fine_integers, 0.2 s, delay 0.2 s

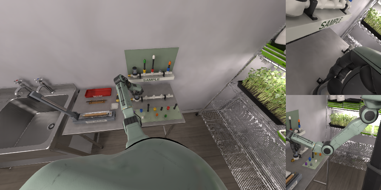R 613 339 102, 1 1 -100, 66 -75 0, 32, tips 9 30 147, 32 80 150, 9 84 150, -14 52 67. Base. Head 25 51. Camera 100 33 818, 57 26 -78, 42 -91 0
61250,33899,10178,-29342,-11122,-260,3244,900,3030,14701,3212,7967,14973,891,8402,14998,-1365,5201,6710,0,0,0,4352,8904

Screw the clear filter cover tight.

60938,33832,10258,-29996,-9527,21,1682,3092,5531,14106,2873,6655,14592,694,6886,14498,-1363,5205,6702,-12,0,-4,4335,8903
